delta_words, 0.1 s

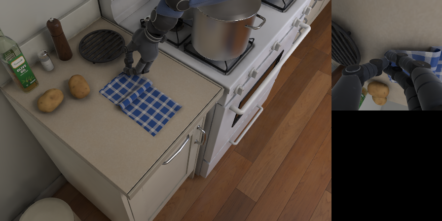R -127 814 734, -46 88 7, 50 32 -81, 0, tips 0 -7 176, 15 8 179, -15 1 177. Camera 1768, 0 83 56, 100 0 0

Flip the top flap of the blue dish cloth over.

R left 18 down 6 away 19 tipnear 1 cw 5t500512494i500488494m500492496
